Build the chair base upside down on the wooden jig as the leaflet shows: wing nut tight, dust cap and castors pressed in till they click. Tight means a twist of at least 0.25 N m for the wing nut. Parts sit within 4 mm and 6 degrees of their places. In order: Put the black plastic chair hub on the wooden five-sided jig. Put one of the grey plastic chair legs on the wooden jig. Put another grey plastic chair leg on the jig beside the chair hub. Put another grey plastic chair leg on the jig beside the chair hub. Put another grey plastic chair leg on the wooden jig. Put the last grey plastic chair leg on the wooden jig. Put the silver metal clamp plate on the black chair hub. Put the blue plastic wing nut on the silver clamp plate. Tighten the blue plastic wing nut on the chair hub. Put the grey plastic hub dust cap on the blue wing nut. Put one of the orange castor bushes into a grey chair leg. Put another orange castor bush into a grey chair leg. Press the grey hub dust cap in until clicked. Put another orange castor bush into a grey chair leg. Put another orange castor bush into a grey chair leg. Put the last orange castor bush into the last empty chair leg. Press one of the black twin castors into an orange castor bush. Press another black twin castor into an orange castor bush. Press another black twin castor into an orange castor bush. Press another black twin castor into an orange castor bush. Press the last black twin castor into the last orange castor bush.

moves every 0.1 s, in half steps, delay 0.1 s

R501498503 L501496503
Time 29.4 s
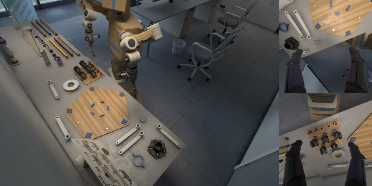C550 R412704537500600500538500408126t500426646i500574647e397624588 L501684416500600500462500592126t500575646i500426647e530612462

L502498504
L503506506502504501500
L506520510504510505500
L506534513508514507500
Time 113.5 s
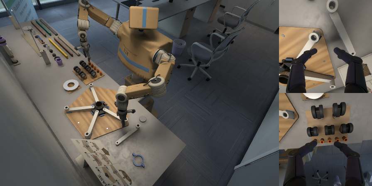C550 R401719527500600500441500581047t500468646i500532647e400631578 L492743381501600501531500405046t500531646i500469646e540651390

L542526448497448501500
L527530470497470501500
L512522488497488501500e497508498
Le493500500
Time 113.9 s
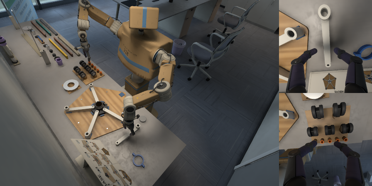C550 R401719527500600500441500581047t500468646i500532647e400631578 L501749369500600501566500425046t500531646i500469646e547656388

L501498503
hold
hold
hold
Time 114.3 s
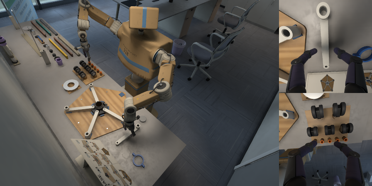C550 R401719527500600500441500581047t500468646i500532647e400631578 L502750369500600500568500426046t500531646i500469646e547656388

hold
L500498504
hold
hold
hold
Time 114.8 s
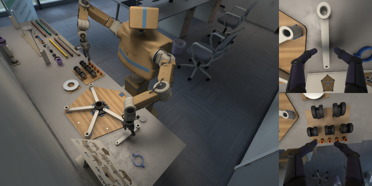C550 R401719527500600500441500581047t500468646i500532647e400631578 L502750369500600500568500426046t500531646i500469646e547656388

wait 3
L500510500t500495500i500505500
L500526500503500499500
L500538500
L502540501t500496500i500505500
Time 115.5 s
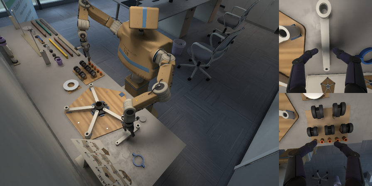C550 R401719527500600500441500581047t500468646i500532647e400631578 L501754369500600501568500426038t500527646i500473646e545658388

L502536501t500496500i500505500
L502526501t500496500
L501514503t500496500i500505500
L502502501t500496500i500505500
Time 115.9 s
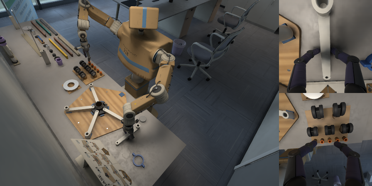C550 R401719527500600500441500581047t500468646i500532647e400631578 L501762369501600501568500426029t500523646i500477646e543663389

Lt500496500
Lt500496500i500505500
Lt500494498i500510497
Lt500480491i500530485
L502494504t500469482i500544471
L501476503t500466480i500547467
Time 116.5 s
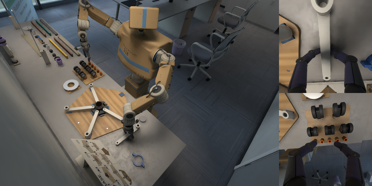C550 R401719527500600500441500581047t500468646i500532647e400631578 L501762368500600501568500426021t500519646i500482646e543664389

L501454503t500466480i500547467
L497426512t500467481
L492406525
L480406553500498500500e500444504
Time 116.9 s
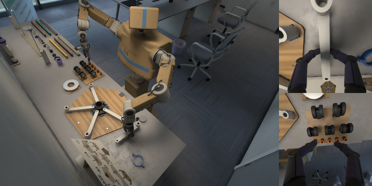C550 R401719527500600500441500581047t500468646i500532647e400631578 L501753369500600501568500426019t500517645i500482646e545658388

L468420581e485442510
L459444601e466456515
L454468610e448464521
L452484616e440478523
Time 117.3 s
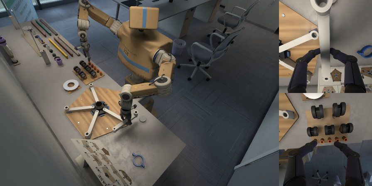C550 R401719527500600500441500581047t500468646i500532647e400631578 L494737385500600500568500427019t500517645i500482646e544647389

L455494615501498498500e435494524
L455498615e430504528
L452498616502498501500e424500539
L452498616e421486551
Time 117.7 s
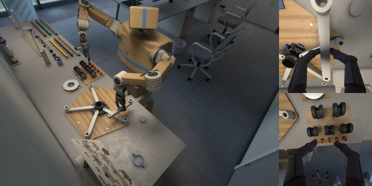C550 R401719527500600500441500581047t500468646i500532647e399631578 L483735410501600499569499428019t500517645i500482646e530644395

L455498615e422488558
L457506612e420508564
L459516601e428522562
L468532581502498501500e442532554
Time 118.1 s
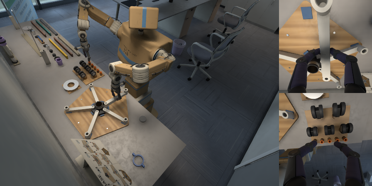C550 R401719528500600500441500581047t500468646i500532647e400631578 L473736435501600500569499428019t500517645i500482646e512643408

L482544554e459536541
L492544530
L498532511
L502516501
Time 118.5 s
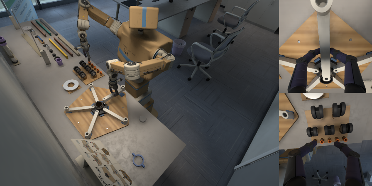C550 R401719527500600500441500581047t500468646i500532647e400631577 L467745449501600500570500429019t500517645i500482646e502650417

hold
hold
L503496502
hold
hold
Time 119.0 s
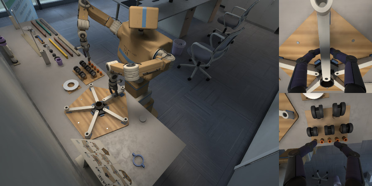C550 R401719527500600500441500581047t500468646i500532647e400631578 L467748449500600500570500429019t500517645i500482646e502652417

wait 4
L505498499
hold
hold
L503496499
hold
hold
hold
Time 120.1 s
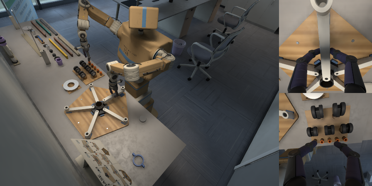C550 R401719527500600500441500581047t500468646i500532647e400631578 L467748449500600500570500429019t500517645i500482646e502652417

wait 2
L503500499503500499500
L500502500505500499500
L501504498
L503506499502500501500
L503512499
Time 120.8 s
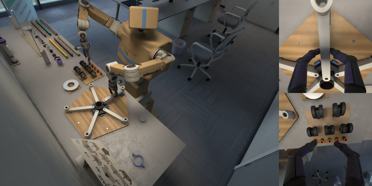C550 R401719527500600500441500581047t500468646i500532647e400631578 L467749449501600503570501429019t500517645i500482646e503653416

L503516499
L503518502
L503520502
L503520499
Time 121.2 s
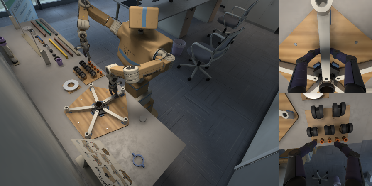C550 R401719527500600500441500581047t500468646i500532647e400631578 L467753449501600503570502429019t500517645i500482646e502656416

L503518499
L503514499
L503510502
L503504502
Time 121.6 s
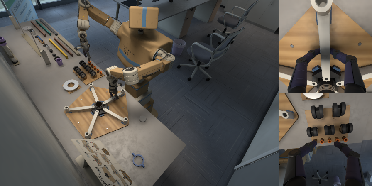C550 R401719527500600500441500581047t500468646i500532647e400631578 L467758449501600503570502429019t500517645i500482646e502659417

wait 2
Lt500483493i500528487
Lt500500501i500501500
Lt500502500i500498500
L503498499t500504500i500496500
Lt500510500i500490500
